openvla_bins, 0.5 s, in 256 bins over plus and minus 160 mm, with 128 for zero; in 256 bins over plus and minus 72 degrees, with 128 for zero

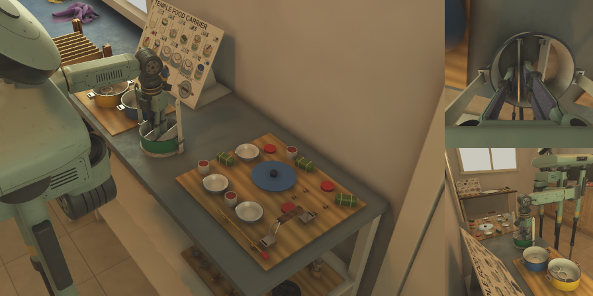R -218 -62 1523, 0 78 63, 83 35 -44, 15. Base. Camera 1742, 0 -78 -63

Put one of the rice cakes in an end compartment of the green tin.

128 101 106 128 128 128 32 128 128 128
